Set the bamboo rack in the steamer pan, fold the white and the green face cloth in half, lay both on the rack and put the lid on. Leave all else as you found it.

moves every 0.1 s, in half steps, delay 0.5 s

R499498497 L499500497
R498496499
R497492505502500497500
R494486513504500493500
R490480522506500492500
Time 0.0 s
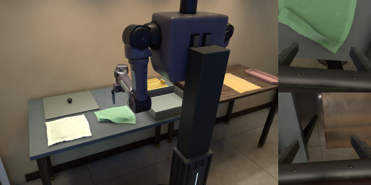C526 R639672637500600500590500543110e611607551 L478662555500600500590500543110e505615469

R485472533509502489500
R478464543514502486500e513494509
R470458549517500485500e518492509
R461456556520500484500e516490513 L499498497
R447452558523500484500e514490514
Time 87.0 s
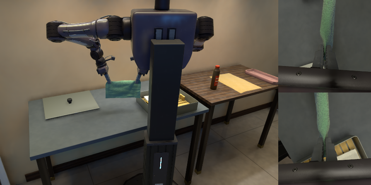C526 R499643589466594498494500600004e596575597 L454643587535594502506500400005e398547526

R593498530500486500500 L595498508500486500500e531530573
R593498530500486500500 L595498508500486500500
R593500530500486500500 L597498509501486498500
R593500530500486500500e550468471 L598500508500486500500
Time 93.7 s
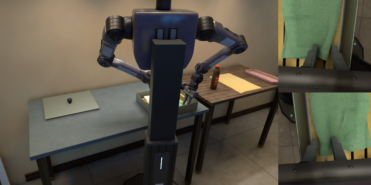C526 R588686589469594485457500590028e648566563 L546686569530594514544500410028e451593568

R511468509498510499540 L407478517504482498536e412460480
R512482511500510500540 L397494518504482498500e408456468
R515488510501510498540 L396500520505482496500e412452459
R518490509501510498540 L398502516505480496500e418450453
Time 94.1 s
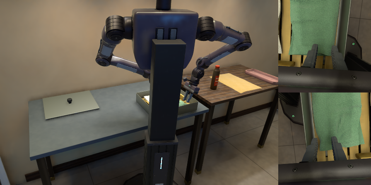C526 R589673589469594486457500590028e652559559 L545673569531594516544500410028e445590568

R518490509500510500539 L398500516505480496500e426448449
R515490510500512500500 L398500516505480496500
R515490510500512500500 L396500520507482497500
R515490510501510498500 L397500518507482497500
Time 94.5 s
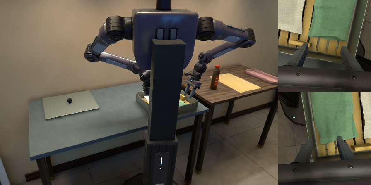C526 R591667591468594487462500593057e653556557 L527669573530593521554502416070e430583563

R517490511501510498500 L397500518507480497500
R517488511500510500500 L395500517504480498500
R515490510500510500500 L397500518504480498500
R515490510500510500500 L399500519505480496500
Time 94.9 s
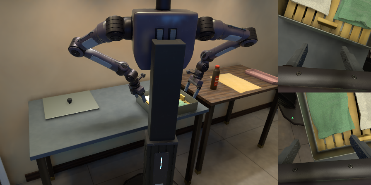C526 R595665594468594490471500596110e655553554 L502669577528591530568503427070e410569547

R517490511501510498500 L397500518507482497500
R518488509501510498500 L397498518506482499500
R516488508500510500500 L398500516504480498500
R515490510500510500500 L397500518505480496500
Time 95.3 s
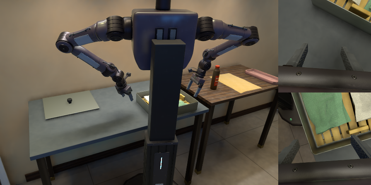C526 R599663596468594493479500598110e656552553 L479669582525589537578504437070e402559533

R517490511500510500500 L397500518507480497500
R517490511500510500500 L397498518506480499500
R517490511499510497500 L395498517504482498500
R518490509501510498500 L398500516505482496500
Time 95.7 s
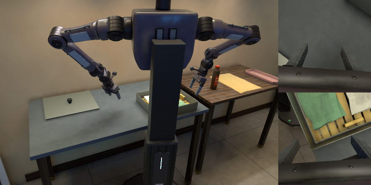C526 R603661599468595496487500599110e657550551 L456669586521587544586505450070e399552523

R518490509500512500500 L396500515505480496500
R518490509500512500500 L398498516507480497500
R517490511501510498500 L397498518506480499500
R517490511500510500500 L398498516504482498500
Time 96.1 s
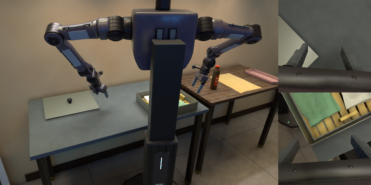C526 R606659602468595498495500600110e657549550 L433669590516585550593505463070e398548518

R518490509500510500500 L397498518504482498500
R518490509500510500500 L397498518506480499500
R518490509501510498500 L402500517507480497500e501514524
R516490508501510498500 L409498514505482496500
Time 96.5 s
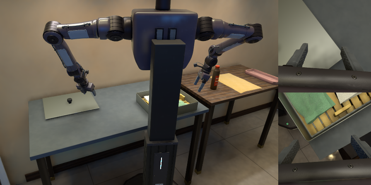C526 R610657604468595501503500600110e658547548 L410669594510583556597503478070e398547517

R513492506500506500500 L427496512503486499500
R509496504500504500500 L452500504502490501500
R504498501 L479498503
hold
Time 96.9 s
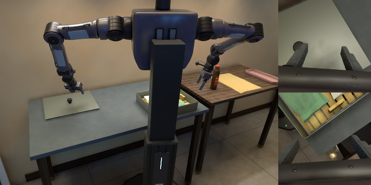C526 R613655607469595503510500600110e658546547 L390669598504581559600502490070e398548518

hold
L501498498
hold
hold
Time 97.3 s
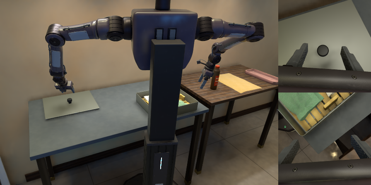C526 R616653609470595505516500599110e658545546 L373669601499579561600500502070e399551523

R501500498
R503500499 L504498498
hold
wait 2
L501512503
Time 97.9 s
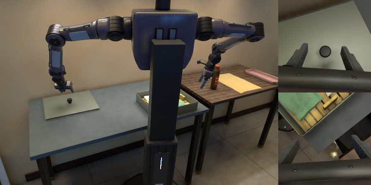C526 R616653609470595505516500599110e658545547 L373669601499579561600500502070e399551523

L501530510
L502550516
R501500498 L502562518
L504560512
L503552507
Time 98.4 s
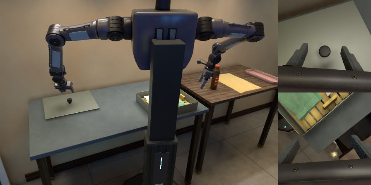C526 R616654609470595505516500599110e658546547 L373669601499579561600501502070e399551523

L502542501
L503530499500500500460
L499514497500500500460
L499502497500500500460
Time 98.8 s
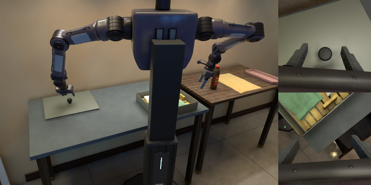C526 R616654609470595505516500599110e658546547 L373681605499579561600500501070e402563532

L501500498
L501500498500500500460
L501500498500500500460
L498498499502500501465
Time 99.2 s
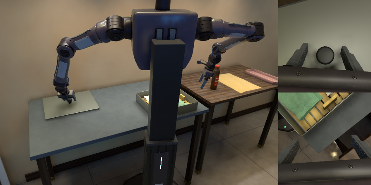C526 R616654609470595505516500599110e658545546 L374690606499579561600500501070e406571535

hold
hold
hold
hold
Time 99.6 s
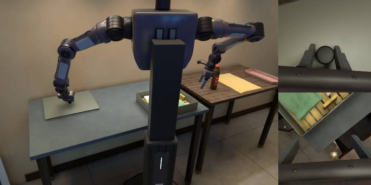C526 R617654609470595505516500599110e658545546 L374690606499579561600500501035e406571535

hold
hold
L499480497e492476502
L500458493
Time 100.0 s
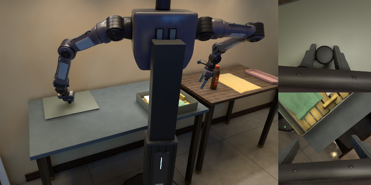C526 R617654609470595505516500599110e658546547 L374690606499579562600500501035e406572535

L503430492
L509410487500500500500
L522402488
L540410491
L567438497
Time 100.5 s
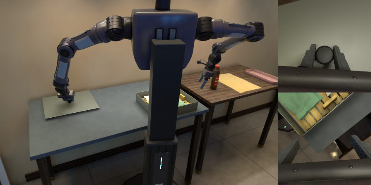C526 R616654609470595505516500599110e658545547 L373687605499579561600500502035e404567534

L590468502
L605488505
L605496500
L608498500
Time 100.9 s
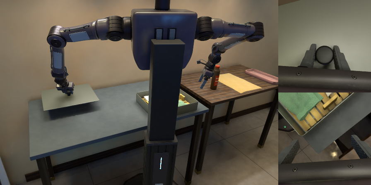C526 R616653609470595505516500599110e658545546 L376670603498579561600501502035e399553525

L607496499
L605496500
L604496499
L605498500e504520534
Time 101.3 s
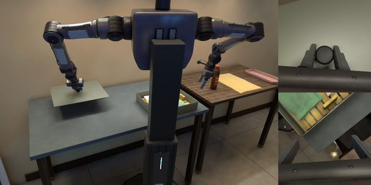C526 R616654609470595505516500599110e658545547 L396665603498579561600501502035e398547518

L605498500499502497500
L606496503
L605498498
L605496498
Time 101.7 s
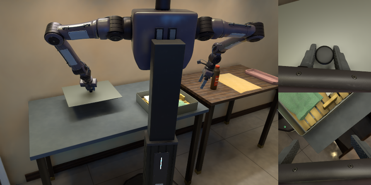C526 R616654609470595505516500599110e658545547 L422665604498579561600501502035e398549521

L605498498
L607498499e528544559
L604498499e534546561
L604496502e538546559
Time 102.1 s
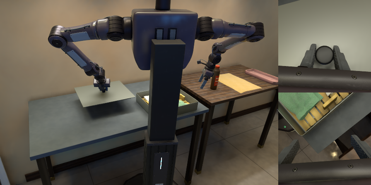C526 R616654609470595505516500599110e658545547 L445665605499579561600500502035e400555530

L604498499
L604496499
L603498497
L603498497
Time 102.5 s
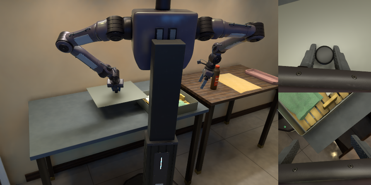C526 R617654609470595505516500599110e658545546 L468665605498579561600500502035e406565542

L602496498501500498500e569550544
L602496498
L602498498
L602498498
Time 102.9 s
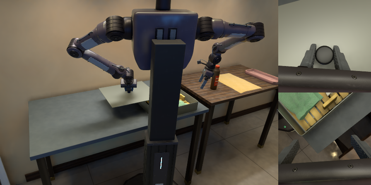C526 R617654609470595505516500599110e658545546 L491666606499579561600500502035e416577553

L602496498
L603496497
L602496498
L598498498
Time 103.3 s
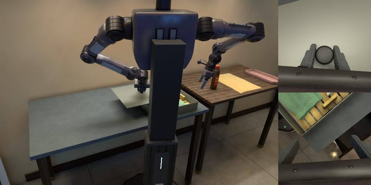C526 R617654609470595505516500599110e658545546 L514666606498579561600500502035e432588561

L592496499
L572496497
L547494498
L519496496
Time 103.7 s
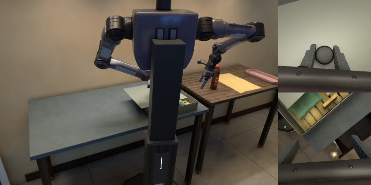C526 R617654609470595505516500599110e658545546 L535666607499579561600500502035e447595564

hold
L498496496
hold
L499498497
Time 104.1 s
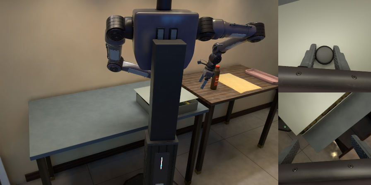C526 R617654609470595505516500599110e658545546 L553667607499579561600500502035e465600564

L499508497
L499520497
L498520499
L498516499
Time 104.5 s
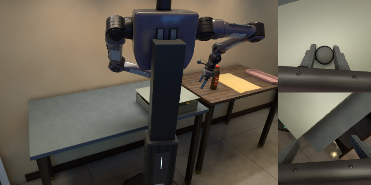C526 R617654609470595505516500599110e658546546 L555666607499579561600500502035e468600564

L498516496
L498514496e512500501
L498506496e511498502
Le507500500
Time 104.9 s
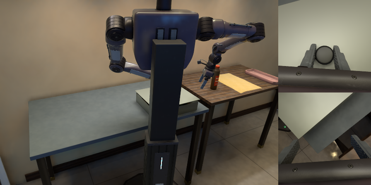C526 R617654609470595505516500599110e658546546 L555670607499579561600500502035e469601564

hold
hold
L498502496500498500535
L498498496
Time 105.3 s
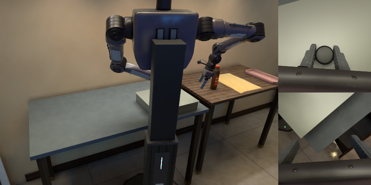C526 R617654609470595505516500599110e658545546 L555673607499579562600500502035e470601564

L497496498
L497494498500500500500
L497482498
L498470496
L498456496
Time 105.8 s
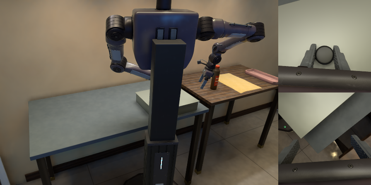C526 R617654609470595505516500599110e658545547 L555673607499579562600500502035e471601564

L500444493500500500540
L502434489
L506430484
L506428480
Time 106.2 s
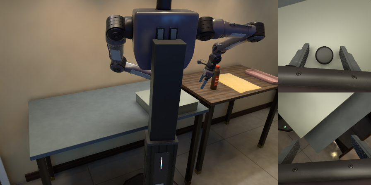C526 R617654609470595505516500599110e658545547 L555671607499579561600500502070e470600564

L507430478
L505444482
L503462488
L502482494
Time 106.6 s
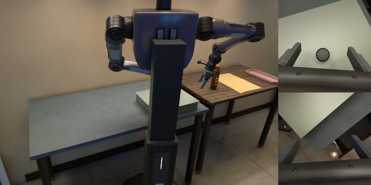C526 R617654609470595505516500599110e658545547 L556658606499579561600500502106e467599565

L499494497
hold
hold
hold
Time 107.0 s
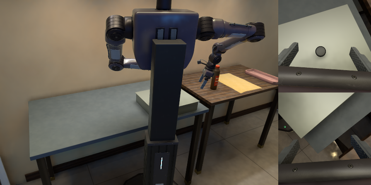C526 R617654609470595505516500599110e658545547 L558644602499579561600500502110e467599566

hold
L497498498
L495498497
hold
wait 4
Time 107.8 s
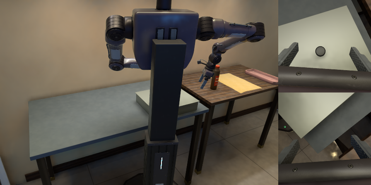C526 R617654609470595505516500599110e658545547 L558643602499579561600500502110e467598566

hold
hold
hold
hold
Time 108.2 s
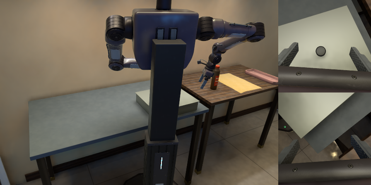C526 R617654609470595505516500599110e658545547 L557643602499579561600500502110e467598566

hold
hold
hold
hold
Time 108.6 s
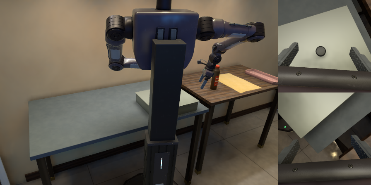C526 R617654609470595505516500599110e658545547 L557643602499579561600500502110e467598566

done
